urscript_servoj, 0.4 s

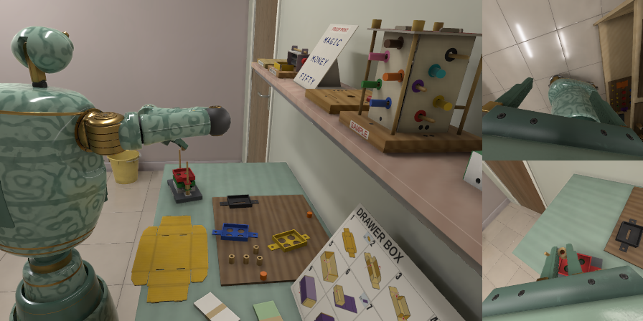R joints 103 48 -100 136 83 -119 -33, 485 -219 1002, 67 -23 -70, -32 -95 0, 15. L joints 7 -3 -9 111 51 -141 63, 371 178 725, 0 0 -100, 0 -100 0, 110. Torso joints 297. Base. Camera -586 -897 1482, 85 34 -40, 38 -92 4
servoj([1.7919, 0.8440, -1.7530, 2.3766, 1.4518, -2.0776, -0.5737]) # right
rq_move(219) # right
servoj([0.1190, -0.0581, -0.1618, 1.9405, 0.8932, -2.4688, 1.0981]) # left
rq_move(0) # left
set_torso([0.297])
set_base([0.000, 0.000, 0.0000])

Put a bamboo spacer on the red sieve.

servoj([1.7809, 0.7157, -1.7534, 2.3218, 1.4548, -2.0731, -0.5554]) # right
rq_move(255) # right
servoj([0.1187, -0.0573, -0.1620, 1.9399, 0.8933, -2.4673, 1.0975]) # left
set_base([0.000, 0.000, 0.0005])
